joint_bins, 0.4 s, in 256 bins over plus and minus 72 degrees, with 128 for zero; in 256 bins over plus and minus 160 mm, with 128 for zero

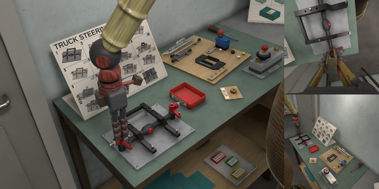R joints -52 37 32 76 0 35 -33, 422 502 968, -1 0 -100, -100 8 0, 15. Torso joints 415. Base. Camera -200 773 1621, 68 -40 -61, -55 -83 -7

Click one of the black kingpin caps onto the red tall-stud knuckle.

128 129 128 128 128 128 128 58 128 128 128 128
